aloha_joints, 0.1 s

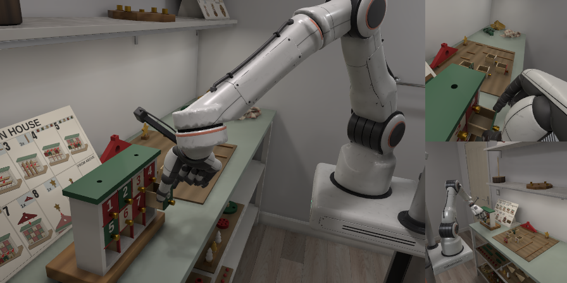R joints -53 30 94 -68 96 138, 528 321 1013, 40 -1 -91, -2 -100 0, 25, tips 22 35 177, 21 99 178, 9 64 90, -14 60 80, -31 59 73. Torso joints 568. Base. Camera 232 948 1427, 27 -88 -38, -94 -32 7
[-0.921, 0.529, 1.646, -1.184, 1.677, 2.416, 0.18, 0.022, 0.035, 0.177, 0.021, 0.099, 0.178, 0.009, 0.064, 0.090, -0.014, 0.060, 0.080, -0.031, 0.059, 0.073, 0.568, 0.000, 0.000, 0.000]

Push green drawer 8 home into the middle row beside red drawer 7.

[-0.896, 0.555, 1.607, -1.193, 1.671, 2.396, 0.07, 0.023, 0.051, 0.174, 0.023, 0.084, 0.175, 0.009, 0.064, 0.090, -0.015, 0.061, 0.080, -0.031, 0.059, 0.073, 0.568, 0.000, 0.000, 0.000]
